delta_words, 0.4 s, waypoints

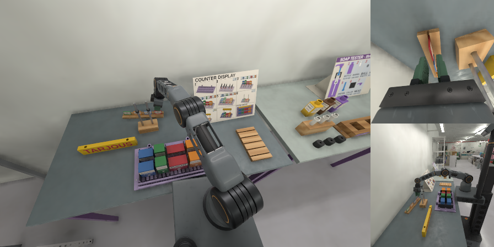R -184 631 620, -26 96 -2, 5 0 -100, 20. Base. Camera 709, 0 79 61, 100 0 0

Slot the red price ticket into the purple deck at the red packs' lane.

R left 2 down 16 tipright 1 B500500500
